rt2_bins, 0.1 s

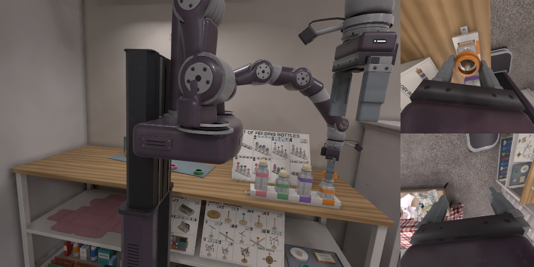R 331 -247 440, 0 0 -100, 0 100 0, 94. L 559 332 142, 0 0 -100, -40 -92 0, 57. Base. Camera 132 -676 455, -16 97 -17, 98 17 5

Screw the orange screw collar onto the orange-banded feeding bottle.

0 128 128 128 128 128 128 0 127 128 128 128 128 128 128 128 128 128
